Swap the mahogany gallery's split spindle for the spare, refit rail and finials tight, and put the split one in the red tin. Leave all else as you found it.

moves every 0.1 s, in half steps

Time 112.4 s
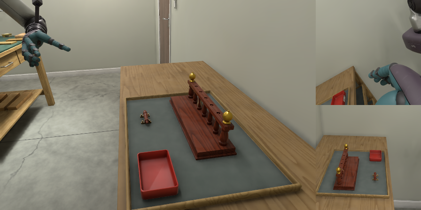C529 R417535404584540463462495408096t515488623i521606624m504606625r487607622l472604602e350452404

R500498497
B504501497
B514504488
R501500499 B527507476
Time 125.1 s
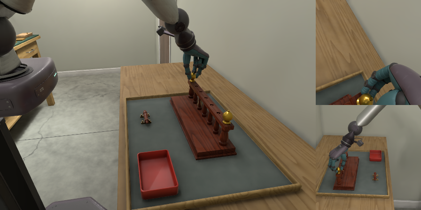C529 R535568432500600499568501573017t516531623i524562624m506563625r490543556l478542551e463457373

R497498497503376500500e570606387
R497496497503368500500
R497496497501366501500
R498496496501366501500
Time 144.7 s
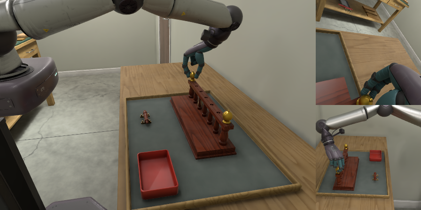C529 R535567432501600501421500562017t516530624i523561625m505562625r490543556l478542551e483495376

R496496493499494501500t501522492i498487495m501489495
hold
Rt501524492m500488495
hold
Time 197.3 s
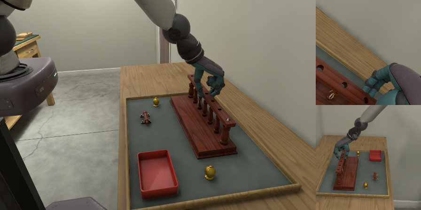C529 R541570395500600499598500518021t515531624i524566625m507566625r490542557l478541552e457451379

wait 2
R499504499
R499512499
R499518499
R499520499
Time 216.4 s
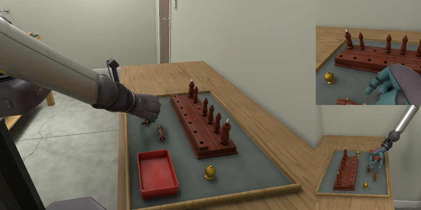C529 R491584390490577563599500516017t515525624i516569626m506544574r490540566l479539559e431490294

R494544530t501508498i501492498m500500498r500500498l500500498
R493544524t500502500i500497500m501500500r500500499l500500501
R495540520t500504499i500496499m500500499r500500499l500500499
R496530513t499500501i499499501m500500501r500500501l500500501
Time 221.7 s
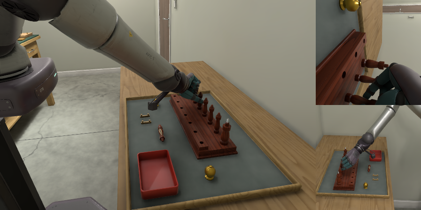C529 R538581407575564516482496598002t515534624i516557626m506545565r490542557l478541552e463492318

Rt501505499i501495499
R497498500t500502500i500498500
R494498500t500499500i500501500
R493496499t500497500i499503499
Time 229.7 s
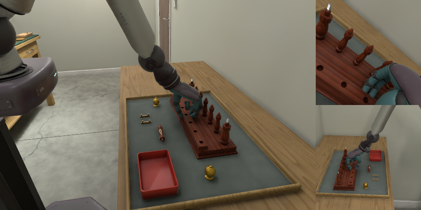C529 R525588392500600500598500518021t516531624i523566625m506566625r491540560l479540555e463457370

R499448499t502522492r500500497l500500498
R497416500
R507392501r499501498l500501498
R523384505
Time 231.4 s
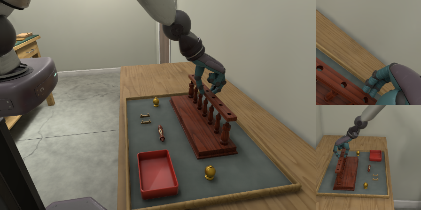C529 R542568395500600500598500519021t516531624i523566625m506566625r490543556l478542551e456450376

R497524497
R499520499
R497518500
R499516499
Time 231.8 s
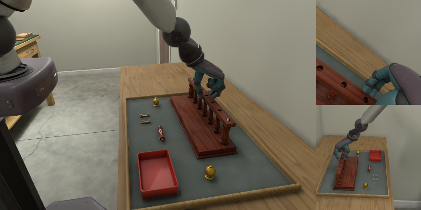C529 R541572395500600501598500519021t516531624i523566625m506566625r490543556l478542551e459453374

R497512497
hold
hold
R499500499t501517494i499492497m500492497
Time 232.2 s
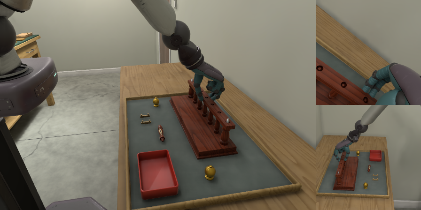C529 R541573394500600501598500519021t516531624i523566625m506566625r490543556l478542551e460453374

R499498499t500506498i500497499m500497499
Rt500499500i500501500m500501500
Rt500497500i500503500m500503500
Rt500496500i500505500m500505500
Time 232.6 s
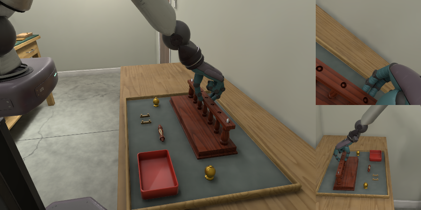C529 R541573394500600501598500519026t516528624i523569625m506568625r490543556l478542551e460453374

Rt500492500i500507500m500507500r500498504l501498502
Ri500503500m500504500r500499504l501497503
Rr500498507l500498505
R499486499r500500504
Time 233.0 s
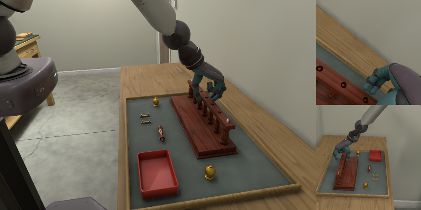C529 R541573394500600501598500519038t516521624i523573625m506574625r490541562l478539555e460453374

R499462499r500500503l500500502
R483448506501494487500t499499501i500501501m500501501r500500502l501500502
R455450521506482464500
R426462537510470440500i500501500r500500502l500500502
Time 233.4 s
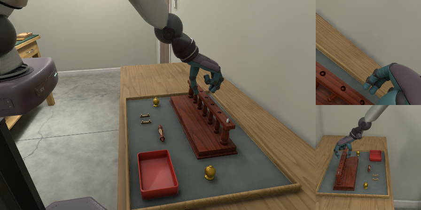C529 R538566397511599503596489524040t515519625i523574626m506575626r490541564l479539558e455449371

R402478553510458423500r500500502e496512380
R384488572508448422500r500499501l500500501e520538403
R369498588501440441500e526536444
R365506595494438472500e514516480
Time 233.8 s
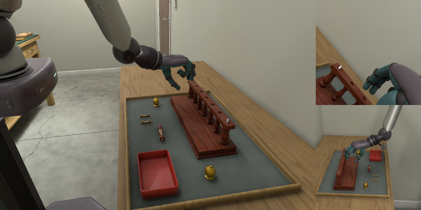C529 R520564409547587514573453550040t515519625i523574625m506575626r490540566l479539559e455452354

R376524592479440516500e489484517
R393546586464444552500e481474534
R417562570458454570500
R438570551463464570500
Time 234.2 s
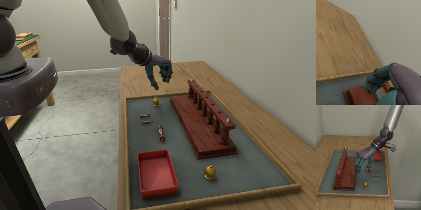C529 R502572423517598507562484577040t515519625i523574625m506575626r490540566l479539559e454450358

R461568529476478549500
R479558513488488527500
R490538502
hold
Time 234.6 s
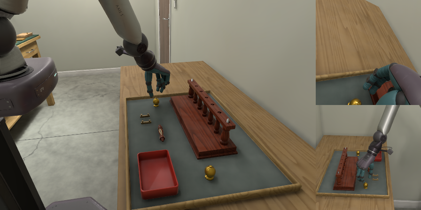C529 R498582425500600500557500582040t515519625i523574625m506575626r490540566l479539559e460455360

hold
hold
R500502500t500502499m500498499
R500518500t501505499i500499500
R500536500t501509499i500497500m500496499r500500498l500501499
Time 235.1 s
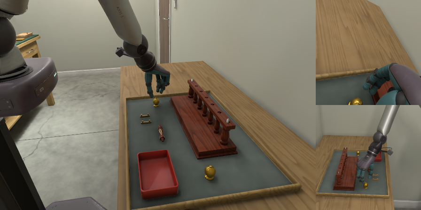C529 R498583425500600500557500582037t515522624i523574625m506573625r490540566l479539559e461456360

R500548500t500502500i500499500m500499500r499500500l501500500
R499546499499500501500t500507499i500496500m500496500r500501499l500500499
R497532500t499507500i500491500m500491500r500500501l500500501
R499516499i500489500m500489500r500500501l500500501
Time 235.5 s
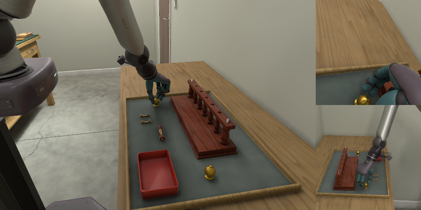C529 R498590425499600499557501582024t515529624i523569625m506568625r490540565l478539559e466461363

Rt500505499i500497499m500498499
R499502499t502514495i499497498m500497497r500500497l501500498
Rt503524491i499493497m500493496
Rt502520492i499491497m500491496r500500497l501500497
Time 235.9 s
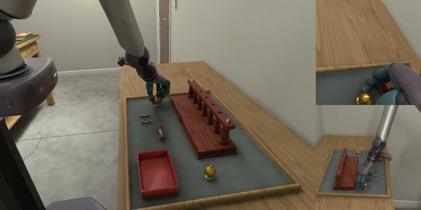C529 R498591425499600499557501582018t516533623i524566625m506566624r490540563l479539558e467462363

Rt502520493i499489497m500489496r500500497l501500497
Rt502519493i498489497
R499486499r500500497l500500498
R499464499t502520493r500500497l500500498
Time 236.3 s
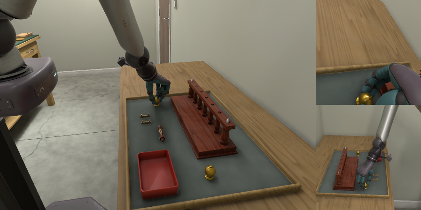C529 R498591425499600499557501582018t516533623i524566625m506566624r490540560l479539555e467462363

R510430501501490499500
R530398506501474501500r500501498l500501498
R558386511500450500500
R584388514500426500500e525602349
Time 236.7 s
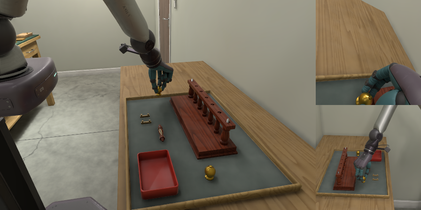C529 R502577427499600499546501589018t516533623i523566625m506566624r490541558l479540552e462460350

R595406511501406499500r499501499l500501499e553646384
R594430509503392500500e571662446
R584454508503386503500
R577468510501386501500r500502499l500501499
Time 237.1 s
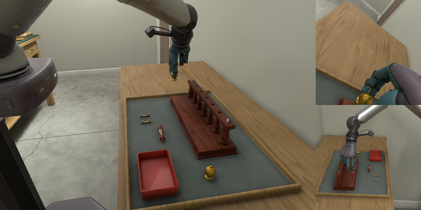C529 R519564429500600499489501599018t516533623i523566625m506566624r490541557l478541551e472484337

R571472513501390501500
R565468513500402500500
R560468513499414501500
R544482509499434501500
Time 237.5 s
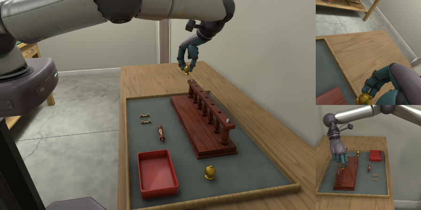C529 R531559431500600500435500576018t516533623i523566625m506566624r490543556l478542551e483498359

R528502508499454501500
R513510504499474499500
R504508501499488499500
hold
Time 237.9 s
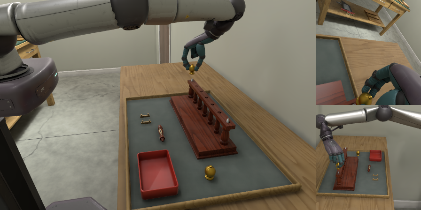C529 R535560432500600500420500561018t516533623i523566625m506566624r490543556l478542551e484503373

hold
hold
R500506497
R501514496
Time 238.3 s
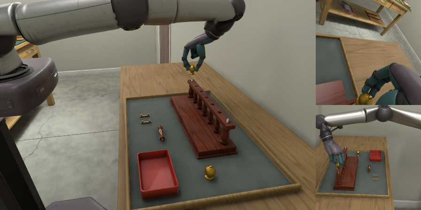C529 R535560432500600500420500560018t516533623i523566625m506566624r490543556l478542551e484503373

R501522496
R498522496
R496518499
R496512499
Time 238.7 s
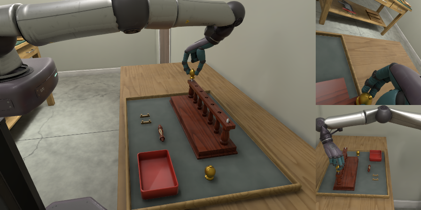C529 R536564432500600500420500560018t516533623i523566625m506566624r490543556l478542551e485505374

R497508497
R500504494
R501502496
R501502499
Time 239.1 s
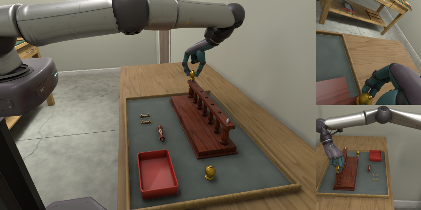C529 R536565432500600500420500560018t516533623i523566625m506566624r490543556l478542551e485506374

R499502501
R496504499
R496506499
R497506497
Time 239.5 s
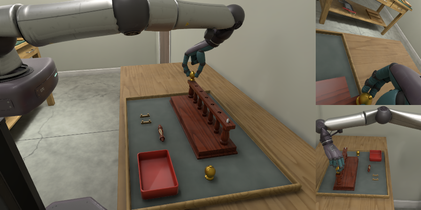C529 R536566432500600500420500560018t516533623i523566625m506566624r490543556l478542551e485506374

R497504497
hold
Rt501520492m499490497
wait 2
R497502497500544500500
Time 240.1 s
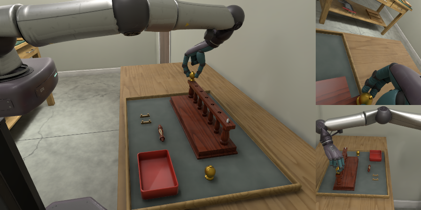C529 R536567432500600500421500561018t515533623i523566625m505566624r490543556l478542551e485506374

R497502497499588499500e489470373
R496500496501624499500
R496500496501636499500
R494500497501642499500
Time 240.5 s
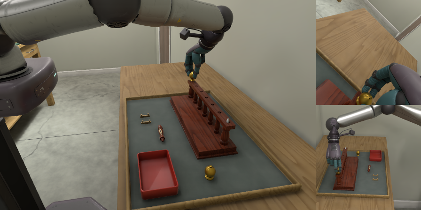C529 R535567431500600499477501597018t515533623i523566625m505565624r490543556l478542551e481499352

R494502497501642499500
R493502499501634499500
R494504500501624499500
R494504500501612499500
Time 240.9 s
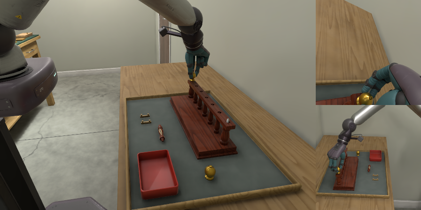C529 R535567432499600499552501585018t514533623i523565625m505565624r490543556l478542551e472475349

R496504499501600499500
R496504499501590499500e426394687
R497504497499586499500e424426696
R497502497499584499500
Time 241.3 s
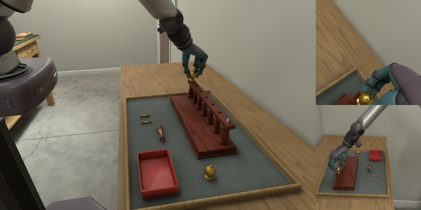C529 R534567432499600500589500547017t514533623i523565625m505565624r490543556l478542551e461455377

R499502499497584500500e421482687
R499502499497586500500e425504669
R499502499497600500500
R499502499499618499500
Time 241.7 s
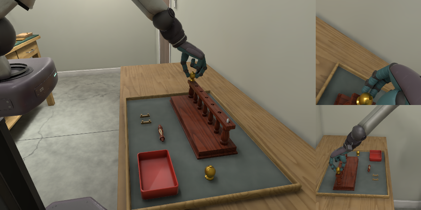C529 R534567432499600501600501495018t515533623i523565625m505565624r490543556l478542551e448453406

R500500500497632497500e461564631
R500502500496640499500
R500502500497642500500
R499502499497642500500
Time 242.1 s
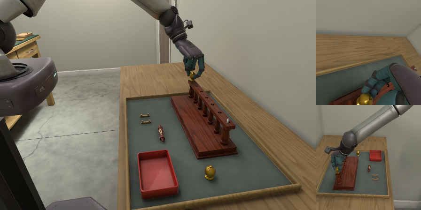C529 R535567433501600501565500424018t514532623i523564624m505565624r490543556l478542551e444464425

R497502500499642501500
R499502499499640501500
R496502499500608503500
R496502499499562504500
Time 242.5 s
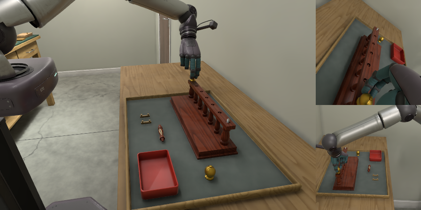C529 R536567433501600500497500400018t513532623i523564624m505565624r490543556l478542551e455483429

R493502499
hold
hold
Rt503519494i499492498m501491497
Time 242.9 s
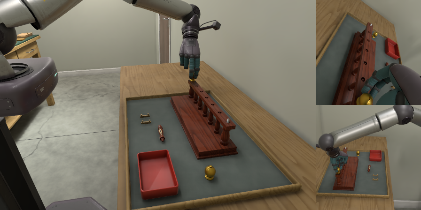C529 R536567433500600500491500400018t514532623i523565625m505565624r490543556l478542551e458486428

R493502499500494500500t501509498i500496499m500496499
R496502499500456500500t500499500i500501500m499500500
R496502499501410501500t500498500i500503500m499503500
R494502500500376503500t500496500i500505500m500505500
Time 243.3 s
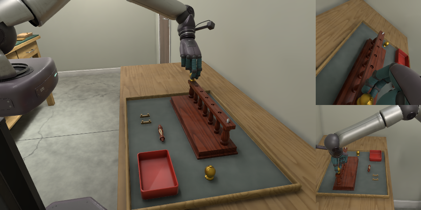C529 R536567433500600500521500402023t515529623i524567625m505567625r490543556l478542551e453481429

R493500502499362501500t500493500i500506500m501507500r500499502l500499501e433390480
R492498500499358501500t500492500i500504500m501504500r500498506l501498505
R493498502500356500500t500494501i500502501r500499504l500498504
R492498500500356500500t500498501l501498504
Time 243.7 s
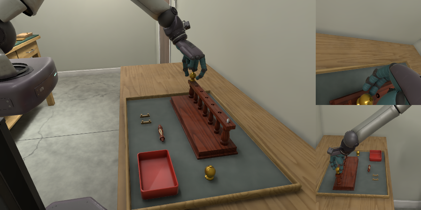C529 R536567433499600500586501449036t514521624i524572625m506572625r490541561l478540555e444463424

R492500500500360500500r500498504l501498503
R493498499500376500500t501500500m500500501l501499503
R496498499501394499500
R497496500501406499500r500500502e570486346
